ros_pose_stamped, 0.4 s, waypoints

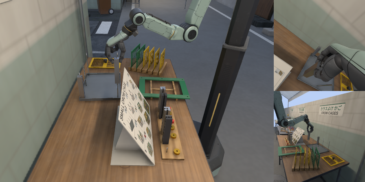R 448 418 271, -3 -1 -100, 85 52 -3, 23, tips 20 32 148, 31 74 150, 8 75 150, -13 51 67. Base. Camera -148 1260 737, 40 -74 -55, -87 -49 3
pose: {position: {x: 0.4482, y: 0.4175, z: 0.2708}, orientation: {x: -0.490, y: -0.871, z: 0.013, w: 0.010}}
gripper: {position: 0.0228}
thumb: {thumb_x: 0.0195, thumb_y: 0.0324, thumb_z: 0.1484}
index: {index_x: 0.0307, index_y: 0.0736, index_z: 0.1498}
middle: {middle_x: 0.0077, middle_y: 0.0750, middle_z: 0.1496}
ring: {ring_x: -0.0134, ring_y: 0.0515, ring_z: 0.0674}
base: {forward: 0.0000, left: 0.0000, turn_left: 0.000}

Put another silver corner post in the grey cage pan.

pose: {position: {x: 0.4482, y: 0.4175, z: 0.1858}, orientation: {x: -0.472, y: -0.882, z: -0.001, w: -0.001}}
gripper: {position: 0.0079}
thumb: {thumb_x: 0.0208, thumb_y: 0.0502, thumb_z: 0.1433}
index: {index_x: 0.0288, index_y: 0.0643, index_z: 0.1467}
middle: {middle_x: 0.0073, middle_y: 0.0669, middle_z: 0.1465}
ring: {ring_x: -0.0134, ring_y: 0.0507, ring_z: 0.0679}
